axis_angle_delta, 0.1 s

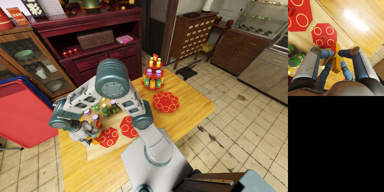R 333 316 920, 0 0 -100, 14 99 0, 25, tips 0 -21 156, 22 0 157, 0 23 157, -22 0 157. Base. Camera 5 125 1545, 54 -32 -78, -51 -86 0

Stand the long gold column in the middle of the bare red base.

position: 1.1 -5.3 1.4; rotation: 0.00 0.00 -1.00 4.0; gripper: 1.1; thumb: 0.0 2.3 -1.3; index: -3.4 0.0 -2.2; middle: 0.0 -3.6 -2.3; ring: 3.4 0.0 -2.2
base: 0.0 0.0 0.0
